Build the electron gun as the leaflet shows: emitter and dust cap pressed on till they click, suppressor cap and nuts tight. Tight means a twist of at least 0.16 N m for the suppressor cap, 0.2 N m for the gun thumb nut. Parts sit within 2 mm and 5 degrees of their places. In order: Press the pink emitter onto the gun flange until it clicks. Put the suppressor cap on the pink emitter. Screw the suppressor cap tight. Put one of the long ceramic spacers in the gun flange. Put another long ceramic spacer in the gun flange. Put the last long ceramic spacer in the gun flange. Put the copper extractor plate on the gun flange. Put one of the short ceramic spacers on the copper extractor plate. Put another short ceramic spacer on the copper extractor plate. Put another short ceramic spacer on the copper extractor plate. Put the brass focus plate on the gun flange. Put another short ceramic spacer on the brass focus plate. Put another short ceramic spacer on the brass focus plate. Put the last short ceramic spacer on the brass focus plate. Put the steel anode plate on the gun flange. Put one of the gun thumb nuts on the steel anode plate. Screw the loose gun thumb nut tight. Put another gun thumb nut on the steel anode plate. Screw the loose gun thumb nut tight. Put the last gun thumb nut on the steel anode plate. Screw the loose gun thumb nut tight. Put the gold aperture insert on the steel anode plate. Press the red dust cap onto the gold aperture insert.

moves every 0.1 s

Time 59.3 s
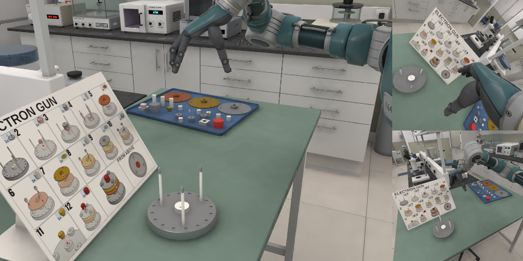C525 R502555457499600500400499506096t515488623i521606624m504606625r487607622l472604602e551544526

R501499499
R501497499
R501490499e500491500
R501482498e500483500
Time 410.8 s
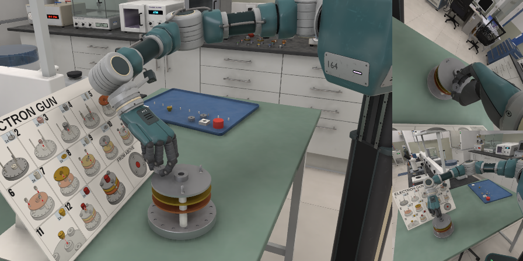C525 R478602427500600501577500436017t514529624i524561625m506560625r490540563l479539557e493542512

R502498500500552500500t503515496i498491497m499491496r500500497
R502498500499550500500l500500498e503477536
R503498500499542500500t504514496r500500497l500500498
R503498500499534500500l500500498e502473509
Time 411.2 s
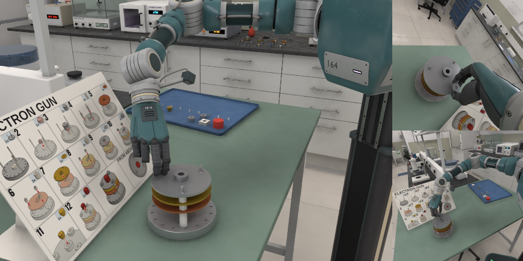C525 R478602427500600501515501401016t513530624i523561625m506560625r490540560l479539554e494533527

R503498500500530500500
R503498499500528500500r500501498l500501498e502469494
R504498499500527500500
R505498500500526500500e502480491
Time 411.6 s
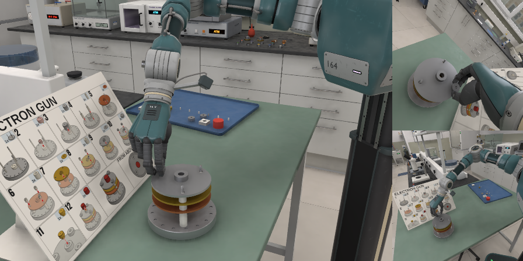C525 R478602428500600500472500404016t514530624i523561625m505560625r491541558l479540552e495521526

R505499500500526500500t505514496r499501499l500501499
R505499500501529500500
R504499499501536500500
R504499499501543500500r500501499l500501499e496507478
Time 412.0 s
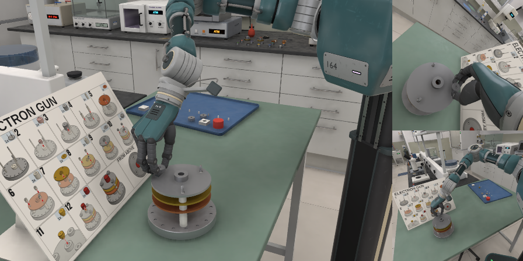C525 R478602428501600500432500427016t514530624i524562626m505560625r490541557l478541551e495521523

R504499498501549500500e497502465
R504499498501552500500e498503457
R504499498501553500500e500506453
R504500498501553500500e502509453
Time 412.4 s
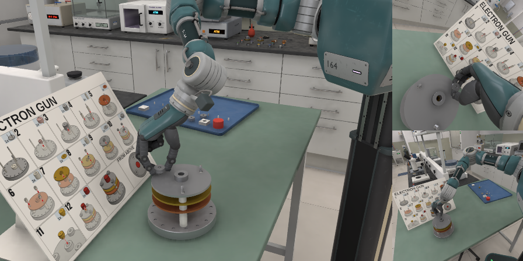C525 R478602428500600499400500494016t515530624i524562626m505560625r490542556l478542551e494522507

R504500498501553499500e504513456
R504500498502551499500e506514459
R504499498502533500500
R504499498501512500500
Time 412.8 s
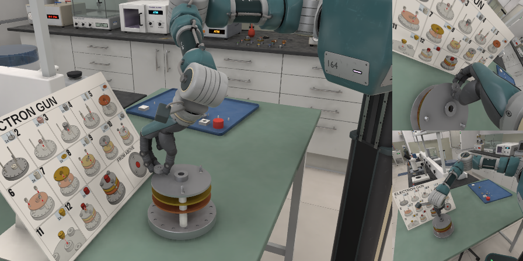C525 R478602428500600500419500558016t515530624i524563626m505560625r490542556l478542551e496527492

hold
hold
R502499499500500500500t501513496i498489496r500501499
hold
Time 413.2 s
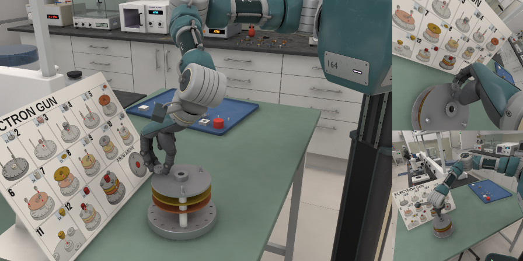C525 R478602428500600499420500560016t516530624i523562625m505559625r490543556l478542550e496527491

R502499499
hold
R502499500500500500500
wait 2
R502499499
hold
R502499499501499500500t500507498i500495498m500496498
R503499497501498500500t500501500i500500501m500499500
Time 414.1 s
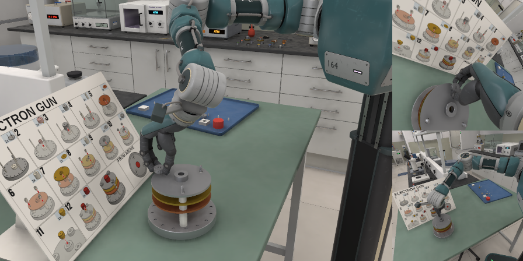C525 R478602428500600499420500560017t515529624i524562625m505559625r490543555l478542550e496527492

R504499497501497500500t500499500i500501500m500501500
R504499498500497500500t500498500i499501500m500501500
R503500498500496500500t500497500i499501499m500501499
R502500498500496500500t500497500i499501499m500502499
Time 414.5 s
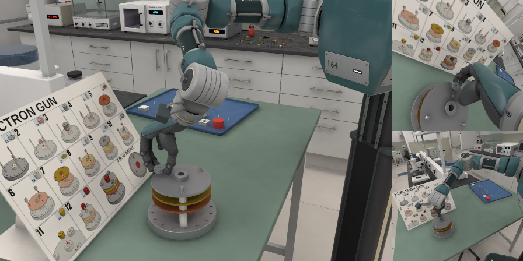C525 R479602428500600500417500556023t515527624i523566626m505563625r490543555l478542550e496527492

R502499499500492500500t500496500i500503499m500507499r500499504l500498503
R502499499500486500500i501503500m501508500l500499503
R501499499500475500500t500498500i501503500m501508500r500498507l501498506
R501499500500461501500i501501500m501502500r500499503l501499503e496489530
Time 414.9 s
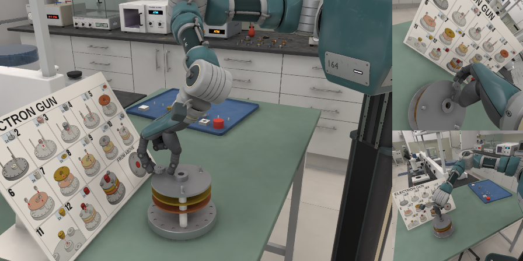C525 R479602427501600500404500529032t515524624i524570625m506571625r490541561l478540555e495526496

R501499501499451501500m500499500l501498503
R501499501499447501500i500499500r500500502l501499503e498491544
R501499500500447501500
R501498499500447501500l500500502
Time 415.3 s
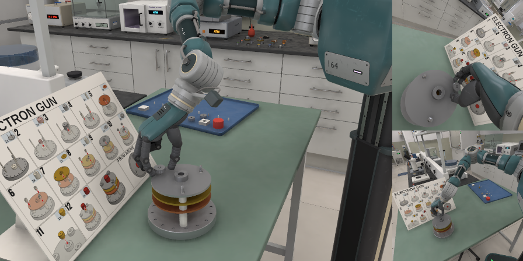C525 R479602428500600501412500452031t515524624i524569625m506570625r490541564l479539558e494521514

R501499500499452500500r500500502l500500501e503496534
R501499500499460500500l500500501e504488519
R501499499499466500500r500500502e504484508
R501499499499469500500r500499501
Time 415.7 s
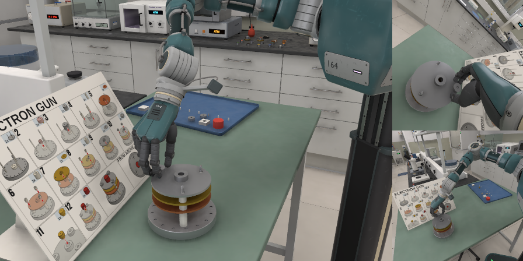C525 R479602428500600501454501411031t515524624i524569625m506570625r490541565l479539559e496517523

R500499499499473500500
R499499500499475501500e498514508
R499499500499475501500e496533513
R500500501500474500500e496543511
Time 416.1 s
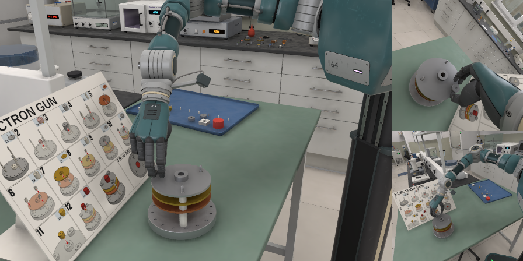C525 R478602427500600500491500400031t515524624i524569625m506570625r490540566l479539559e495522526

R501500500500469501500e497550506
R502500500500464501500e499552497
R502501500500459500500
R501501500500453500500
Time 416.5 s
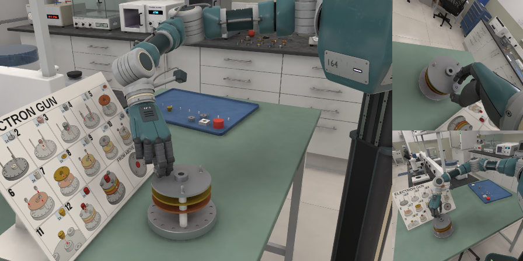C525 R479602428500600500547500412031t515524624i524569625m506570625r490540566l479539559e494541524

R502500499500449501500
R502500499500447501500
R502499499500455501500e501500451
R502499499500476500500
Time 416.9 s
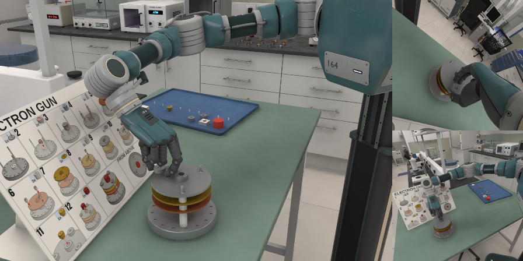C525 R479602427501600499592499461031t515524624i524569625m506570625r490540566l479539559e494545505

R501498500501493501500
R501499501501499501500
hold
Rt500503500i500496500m500496500
